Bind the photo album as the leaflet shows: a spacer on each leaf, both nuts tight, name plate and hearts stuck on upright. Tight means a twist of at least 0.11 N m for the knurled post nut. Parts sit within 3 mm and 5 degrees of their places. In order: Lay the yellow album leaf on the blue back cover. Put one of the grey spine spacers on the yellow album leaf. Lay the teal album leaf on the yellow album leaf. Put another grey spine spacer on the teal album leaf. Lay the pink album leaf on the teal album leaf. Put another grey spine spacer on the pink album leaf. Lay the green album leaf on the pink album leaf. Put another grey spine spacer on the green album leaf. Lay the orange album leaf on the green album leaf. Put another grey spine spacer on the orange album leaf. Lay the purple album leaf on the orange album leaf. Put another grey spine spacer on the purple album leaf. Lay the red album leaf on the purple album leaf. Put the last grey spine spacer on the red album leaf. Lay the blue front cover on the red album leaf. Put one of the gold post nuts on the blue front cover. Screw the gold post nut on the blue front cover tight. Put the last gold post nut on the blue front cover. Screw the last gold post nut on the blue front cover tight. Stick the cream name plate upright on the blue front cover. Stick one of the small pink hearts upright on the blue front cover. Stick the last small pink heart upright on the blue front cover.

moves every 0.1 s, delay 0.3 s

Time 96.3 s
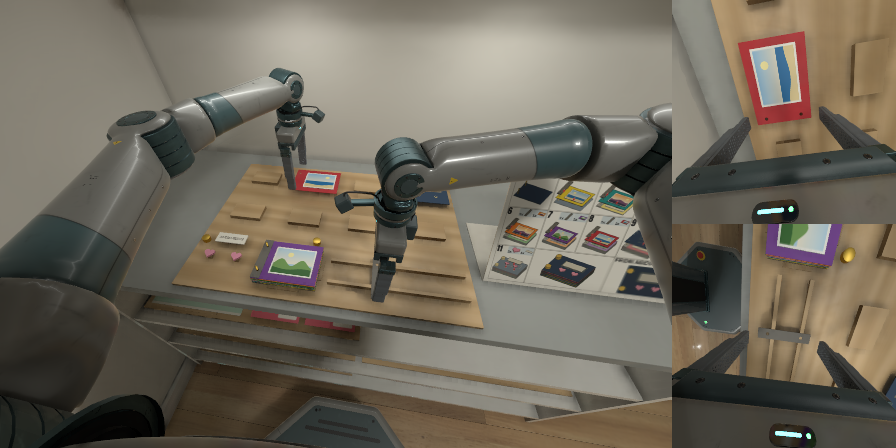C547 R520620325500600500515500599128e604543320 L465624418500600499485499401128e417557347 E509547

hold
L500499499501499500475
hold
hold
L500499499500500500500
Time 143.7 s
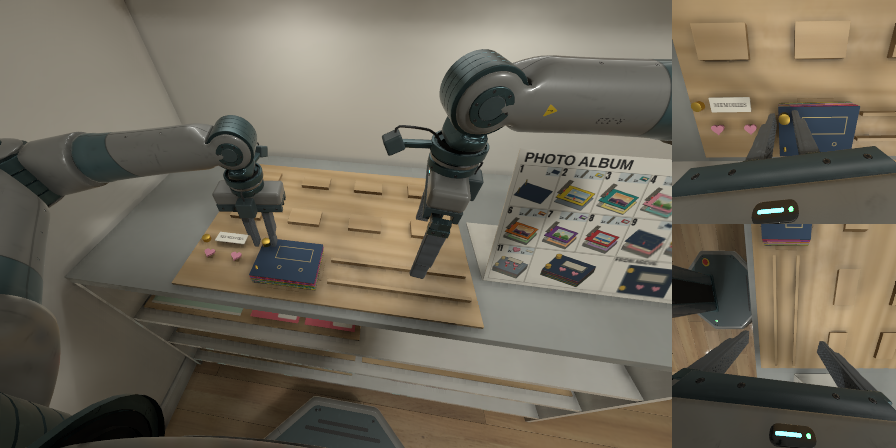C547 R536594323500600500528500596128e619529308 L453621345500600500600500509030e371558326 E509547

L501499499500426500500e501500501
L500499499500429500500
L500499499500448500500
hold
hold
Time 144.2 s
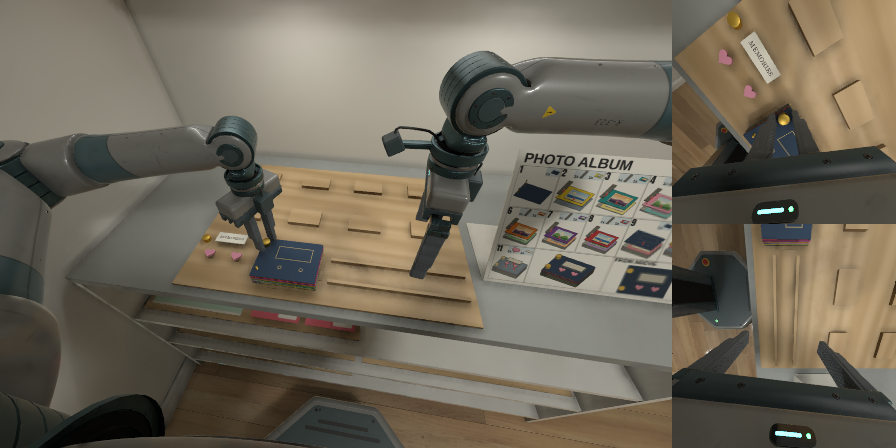C547 R536595323500600500528500596128e619530308 L453622345500600500544500590030e371559326 E509547

L500499499500496500484
hold
hold
hold
L500499499500504500492
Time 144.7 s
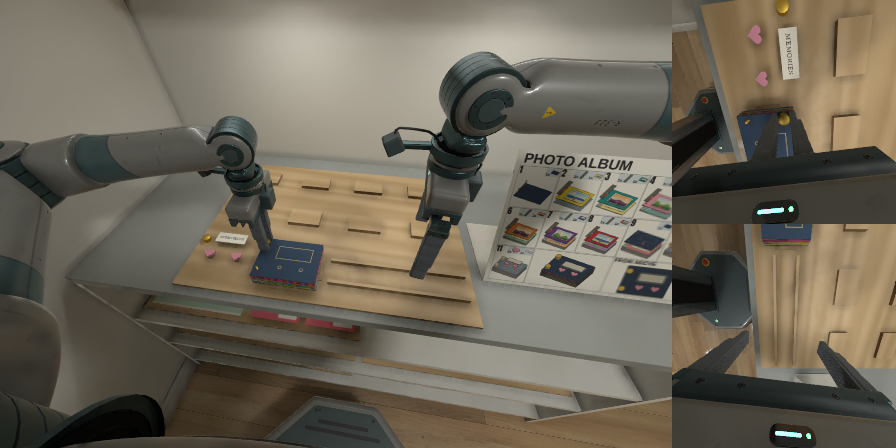C547 R536595323500600500528500596128e619530308 L453622345500600500510500599020e371559326 E509547

L500499499500523500500
L500499499500545500500
L500499499500562500500e499499500
L500499499500570500500
L500499499500572500500
L500499498500573500500
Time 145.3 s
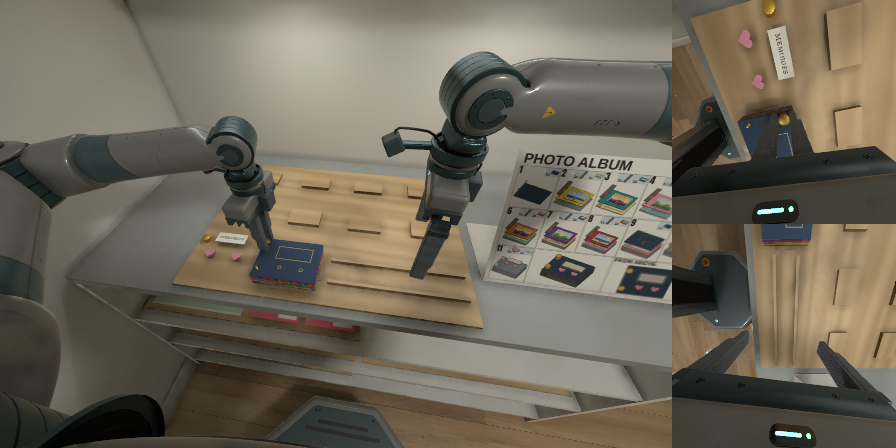C547 R536595323500600500528500596128e619530308 L453622345500600500530500596020e371559326 E509547

L500499498500574500500e499498500
L500499498500574500500
L500499498500574500500
L500499499500574500500
L500499499500575500500
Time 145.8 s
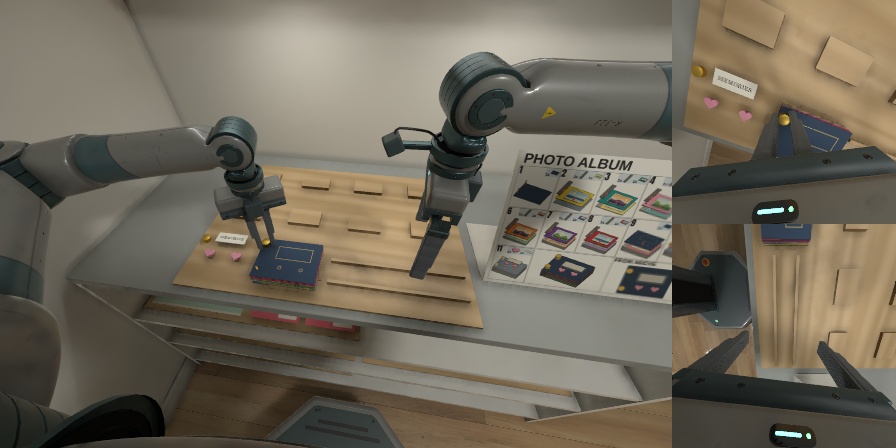C547 R536595323500600500528500596128e619530308 L453622345500600500593500538020e371559326 E509547

L500499499500575500500e499497500
L500499499500574500500
L500499499500574500500
L500499499500574500500
L499499499500574500500
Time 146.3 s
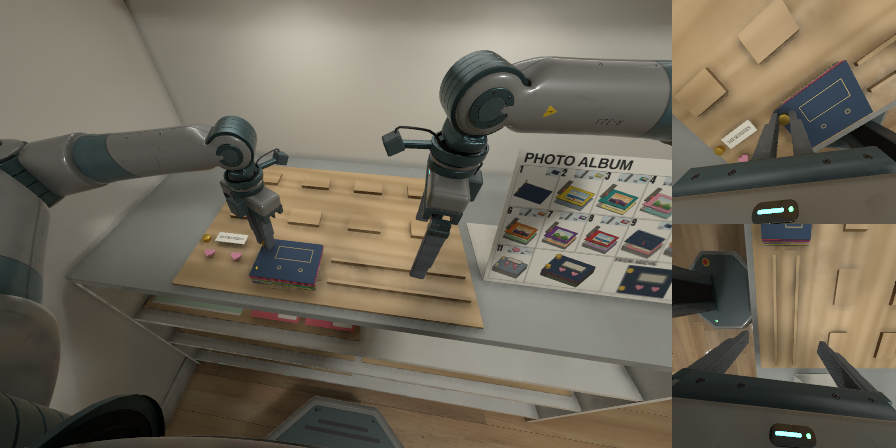C547 R536594323500600500528500596128e619530308 L453622345500600500573500432020e371558326 E509547

L499499499500574500500
L499499499500574500500e500498500
L499499499500574500500
L499499499500574500500
L499499499500574500500
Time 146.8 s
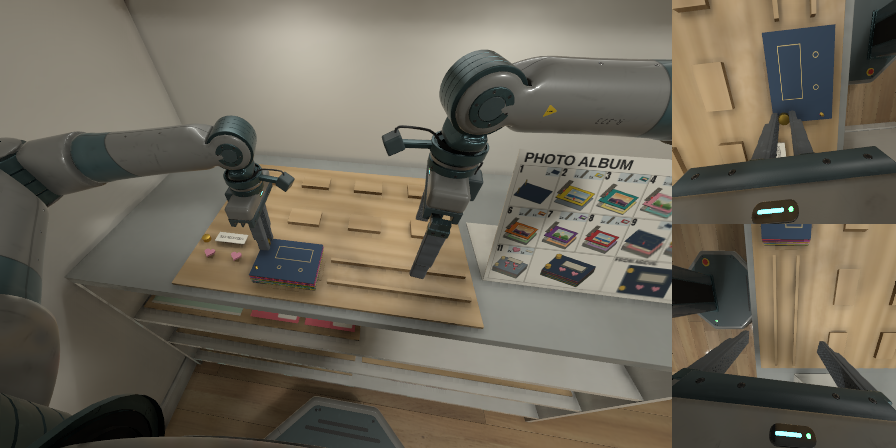C547 R536594323500600500528500596128e619530308 L454622345500600500480500402020e371558326 E509547

L500499499500574500500
L500499500501575500500
L500499500501575500500e501499501
L500499500501574500500
L500499500501574500500
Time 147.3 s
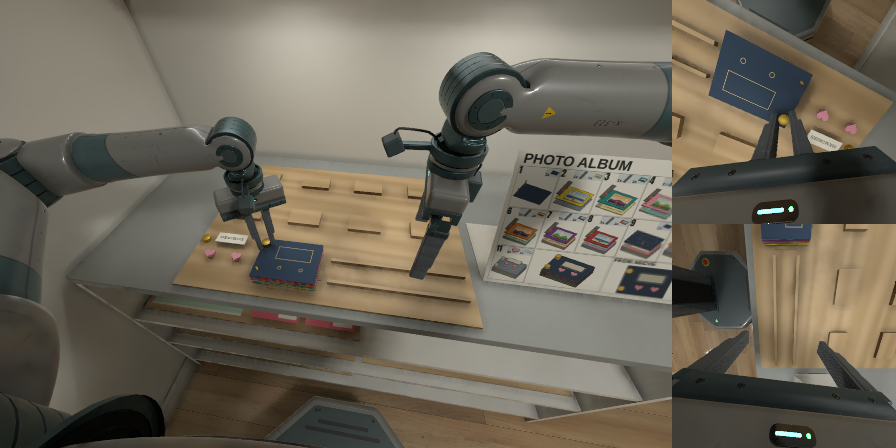C547 R536595323500600500528500596128e619530309 L453622345500600499410500457020e371558326 E509547

L500499500500574500500
L500499499500571500500e501498501
L500499499500551500500
L500499499500529500500
hold
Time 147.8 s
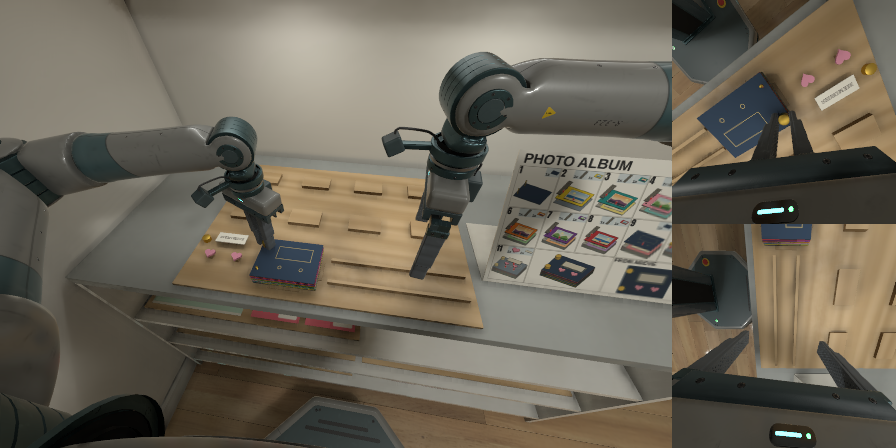C547 R536595323500600500528500596128e619530309 L453622345500600500423500564020e371558326 E509547

hold
hold
hold
L500499499500500500514
L500499499500500500510
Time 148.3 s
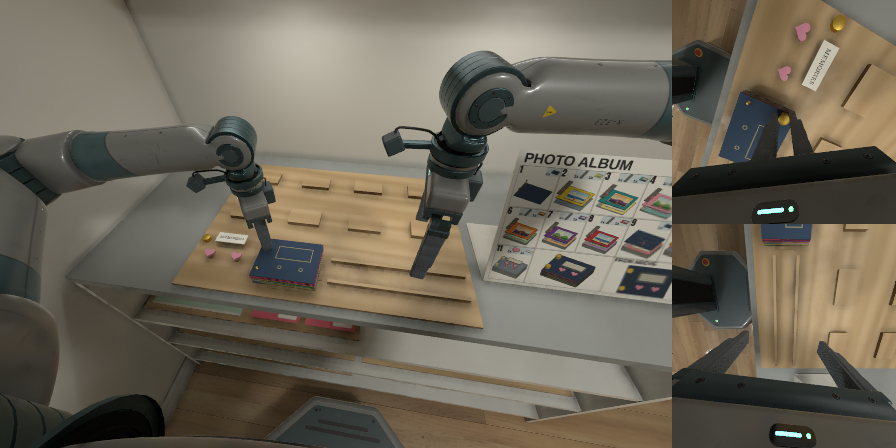C547 R536594323500600500528500596128e619530308 L453622345500600500458500591020e371557326 E509547

L500499499500497500500
L501499499500479500500
L501499499500457500500
L501499499500441500500
L500499499501433500500e500500500
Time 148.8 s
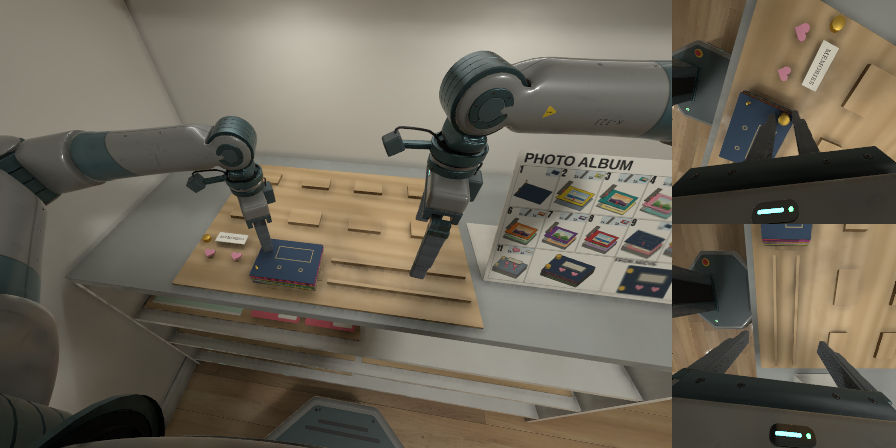C547 R536594323500600500528500596128e619530308 L453622345500600500458500591030e371557326 E509547

L500499499500431500500
L500499499500430500500
L501499499500429500500
L501499499500429501500
L501499499500429501500e501498502
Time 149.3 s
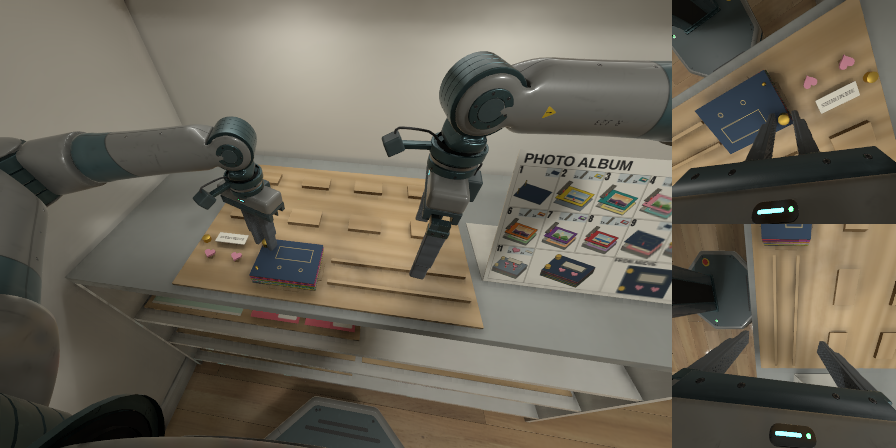C547 R536595323500600500528500596128e619530308 L453622345500600500408500539030e371558326 E509547

L500499499500430500500
L500499499500429500500
L500498499500429500500
L500499499500429500500
L500499499500430500500
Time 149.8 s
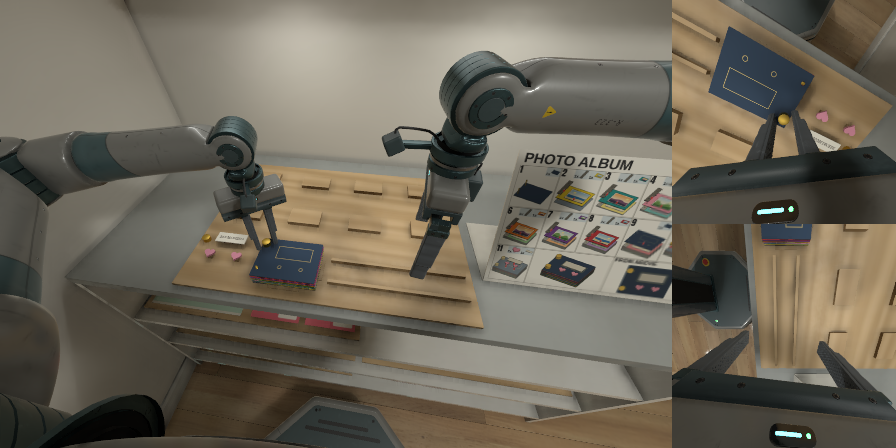C547 R536594323500600500528500596128e619530308 L453622345500600500416500445030e371557326 E509547

L500499499500430500500
L501499499500429500500e501498501
L501499499500429500500
L501499499500429500500
L500499499500429500500
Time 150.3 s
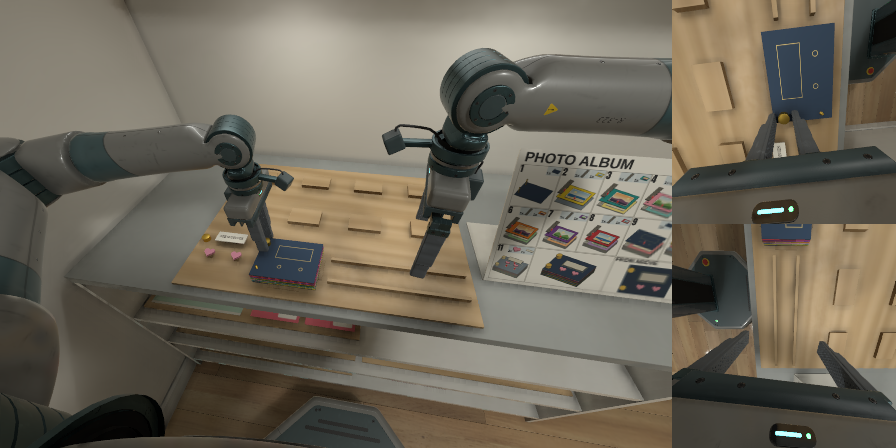C547 R536594323500600500528500596128e619529308 L453621345500600500499500400030e371558326 E509547

L500499499500429500500
L500499499500429500500
L501499499500430500500e503501502
L501499499500430500500
L501499499500433500500
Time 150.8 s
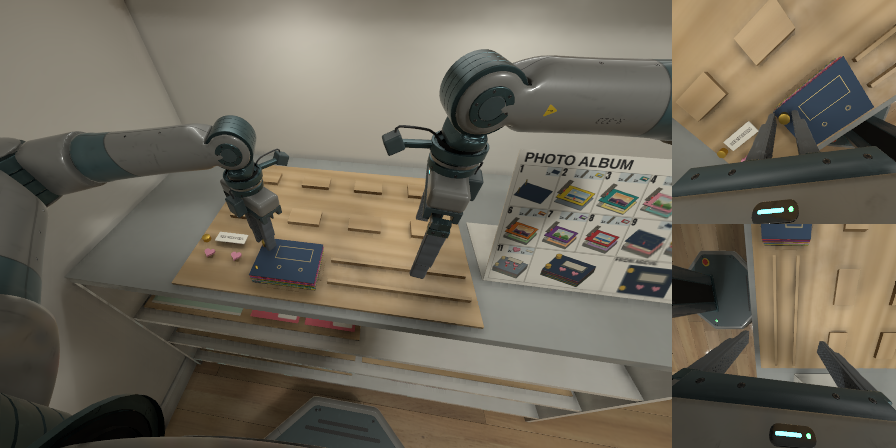C547 R536594323500600500528500596128e619529308 L453622345500600500577500436030e371558326 E509547

L500499498500451500500
L500499499500472499500
hold
L500499499500496500484
hold
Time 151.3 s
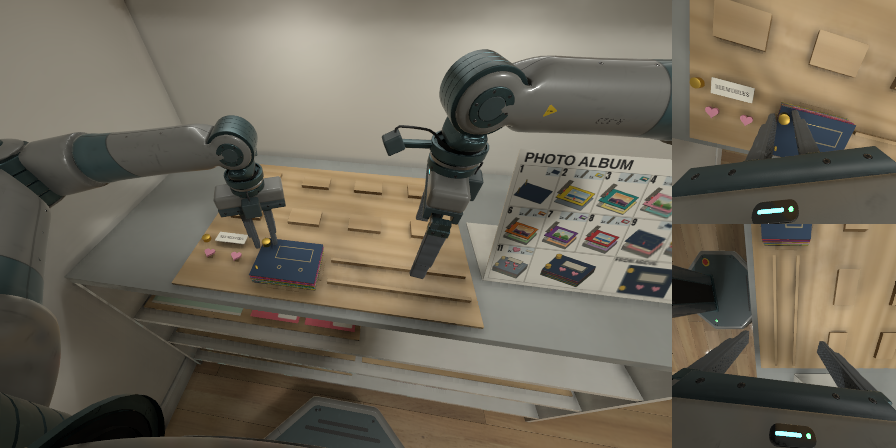C547 R536594323500600500528500596128e619530308 L453622345500600500595500532030e371559326 E509547

hold
hold
L500499499500504500492
L500499499500522500500
L500499499500543500500e502497501
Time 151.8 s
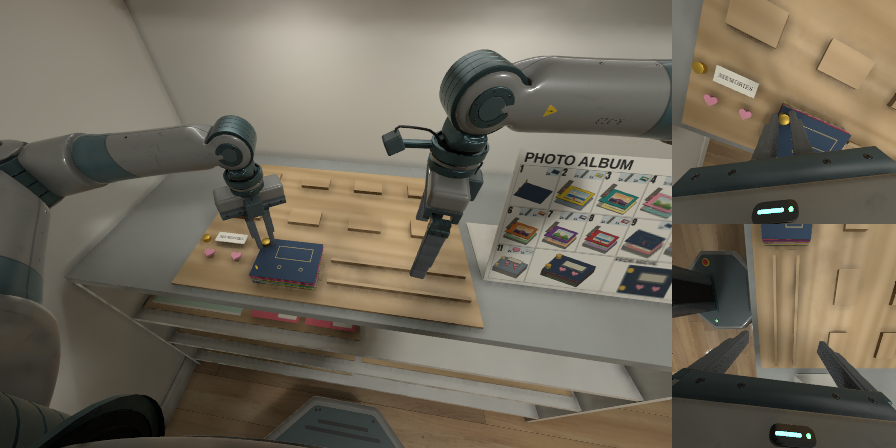C547 R536594323500600500528500596128e619530308 L453622345500600500591500541020e371559326 E509547

L500499499500560500500
L500499499500568500500
L500499499500570500500
L500499499500571500500
L500499499500572500500e502500501
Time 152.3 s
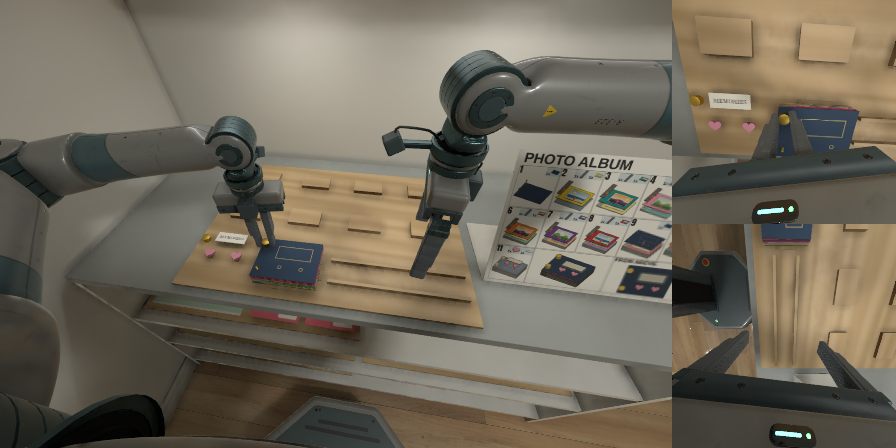C547 R536594323500600500528500596128e619530308 L453622345500600500600500496020e371559326 E509547

L500499499500572500500
L500499499500572500500
L500499499500572500500e501499501
L500499499500572500500
L500499499500572500500
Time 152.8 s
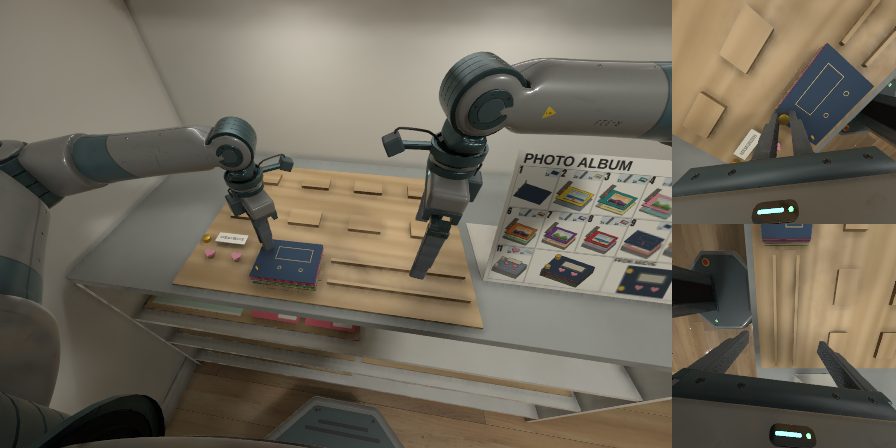C547 R536595323500600500528500596128e619530308 L453622345500600500560500420020e371559326 E509547

L499499499500571500500e502499501
L499499499500571500500
L499499499500572500500
L499499499500572500500e502499501
L500499499501572500500
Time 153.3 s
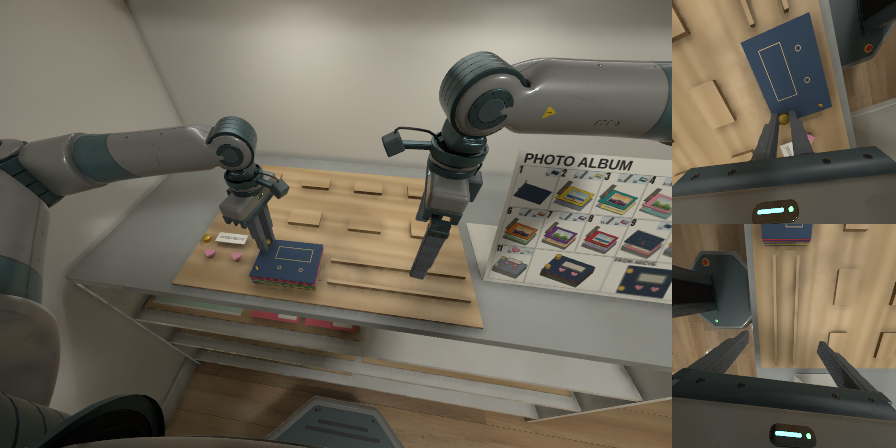C547 R536595323500600500528500596128e619530309 L454622345500600500457500410020e371559326 E509547

L500499499501572500500
L500499499501572500500
L500499500500568500500e501499501
L500499499500550500500
hold
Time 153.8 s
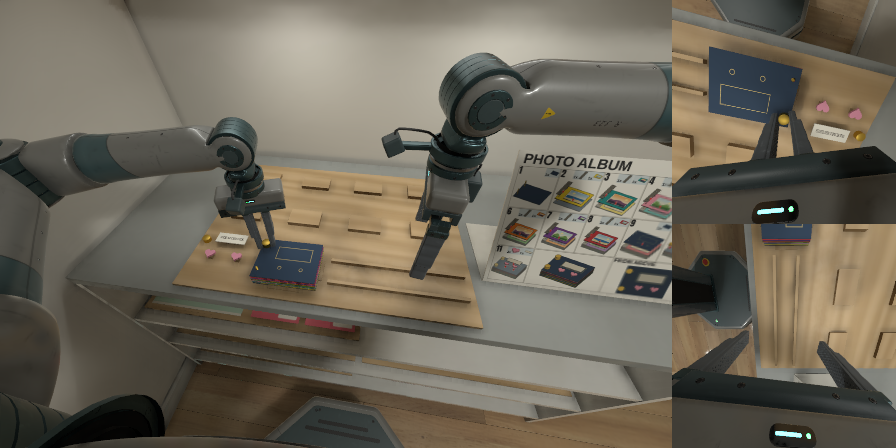C547 R536595323500600500528500596128e619530309 L453622345500600500403500478020e371559326 E509547

hold
hold
hold
hold
L500499499500501500515
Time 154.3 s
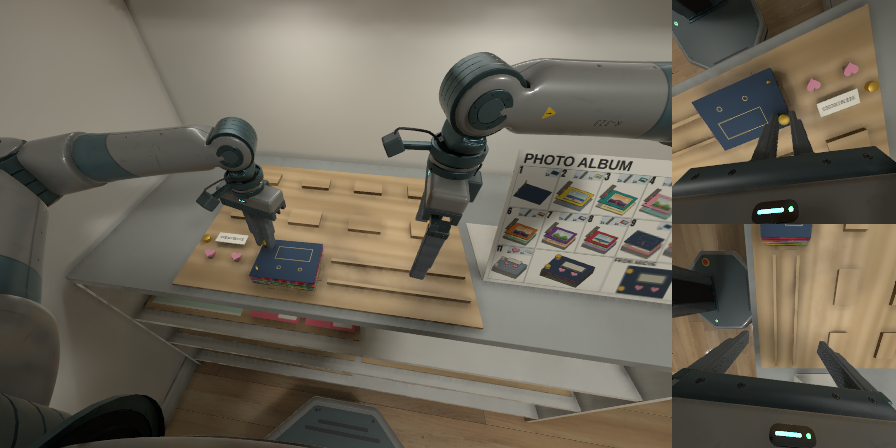C547 R536595323500600500528500596128e619530308 L453622345500600500408500539020e371558326 E509547

hold
hold
hold
L500498500500499500500
L496491500500495500500
L489483502500487500500
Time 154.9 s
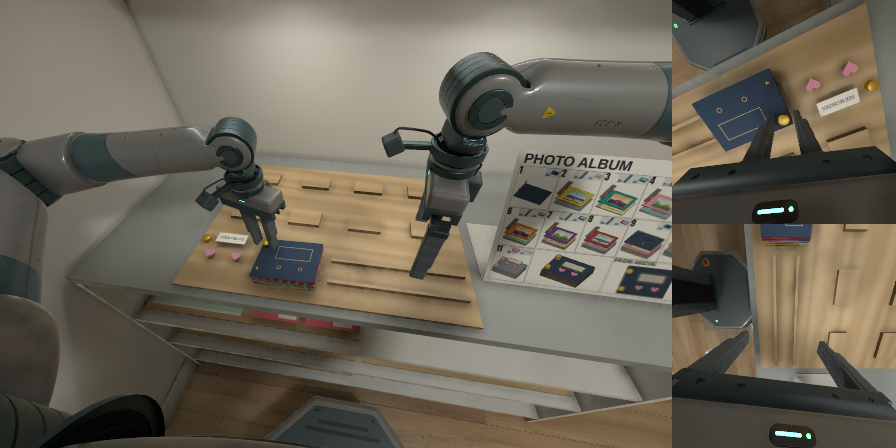C547 R536595323500600500528500596128e619530308 L453622345500600500408500540035e371558326 E509547

L469483506500474500500
L449488511500461500504
L431494514500452500500
L422497517500448500500e455495451
L420500517500446501500
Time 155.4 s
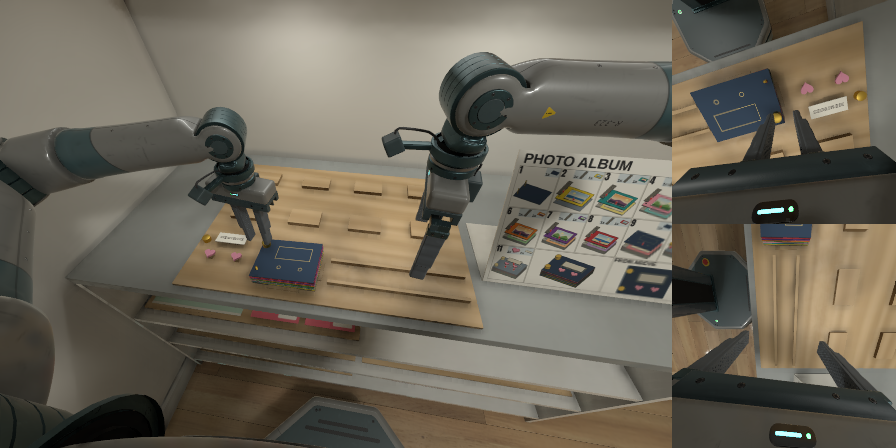C547 R536595323500600500528500596128e619530308 L448618346500600500403500524035e368556324 E509547

L424502516500446501500
L439506513500446501500
L455509509501448501500
L474508505501462501500
hold
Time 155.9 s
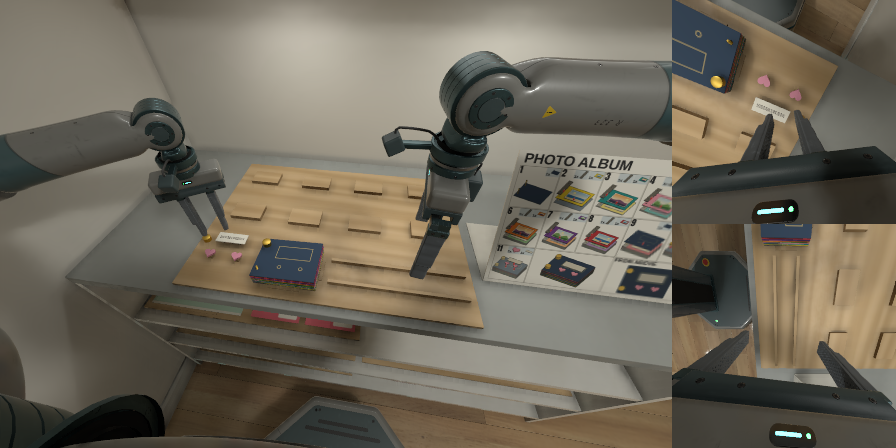C547 R536595323500600500528500596128e620530309 L418618353501600499412500453039e351555305 E509547

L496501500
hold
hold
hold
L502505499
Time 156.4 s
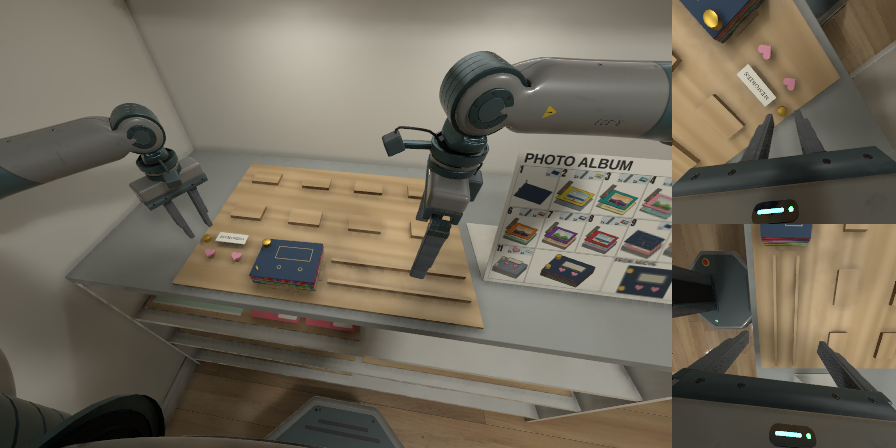C547 R536595323500600500528500596128e620530308 L409620355500600500437500422039e346556298 E509547

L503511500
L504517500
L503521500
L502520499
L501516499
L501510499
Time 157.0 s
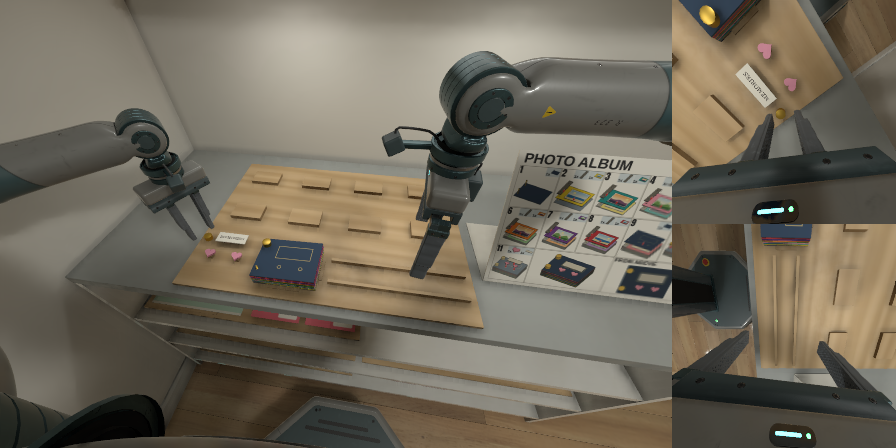C547 R536595323500600500528500596128e620530309 L409623356500600500438500422039e347557298 E509547

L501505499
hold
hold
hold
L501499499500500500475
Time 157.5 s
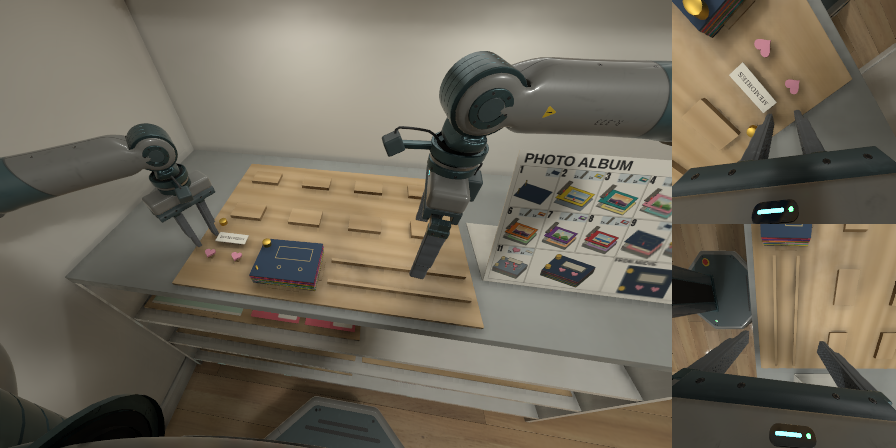C547 R536595323500600500528500596128e620530309 L410630356500600500438500422039e347559298 E509547

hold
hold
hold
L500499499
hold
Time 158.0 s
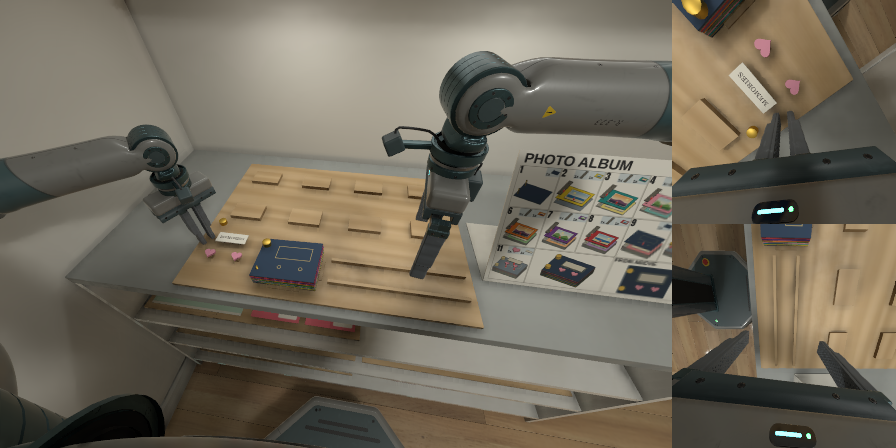C547 R536595323500600500528500596128e620530309 L410630356500600500438500422014e347559298 E509547

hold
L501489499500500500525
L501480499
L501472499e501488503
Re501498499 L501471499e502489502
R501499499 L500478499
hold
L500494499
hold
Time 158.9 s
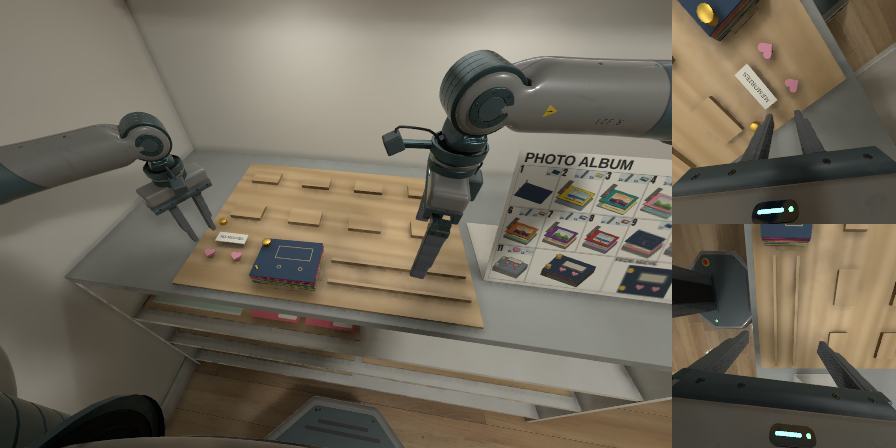C547 R536594323500600500528500596128e620529308 L410623356500600500438500422039e347556298 E509547

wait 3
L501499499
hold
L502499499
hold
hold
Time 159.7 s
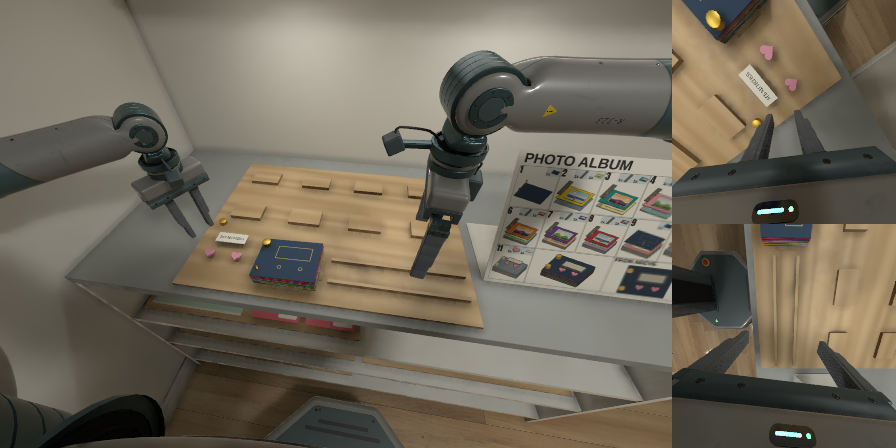C547 R536594323500600500528500596128e620529308 L410620356500600500438500422039e347555298 E509547

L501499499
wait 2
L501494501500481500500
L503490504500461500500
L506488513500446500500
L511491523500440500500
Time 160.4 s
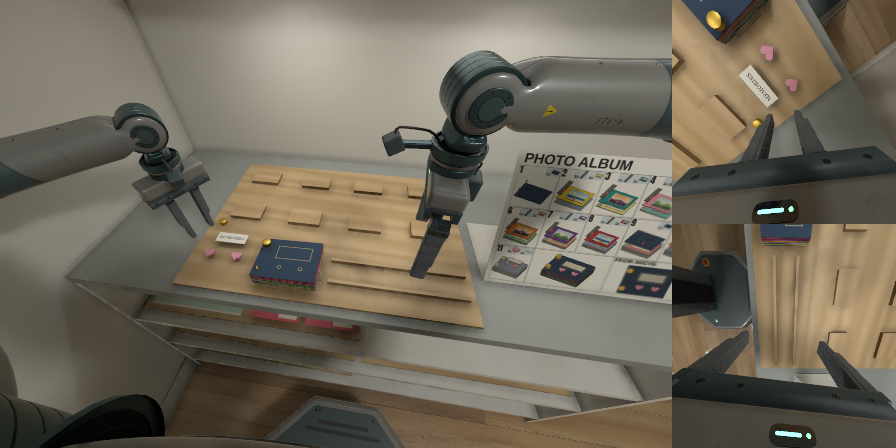C547 R536594323500600500528500596128e620529308 L410621356500600500438500421039e347555299 E509547

L514494531500438500500e519497528
L515497533500437501500
L513498529500437501500
L510498522500441501500
L506498513501457500500
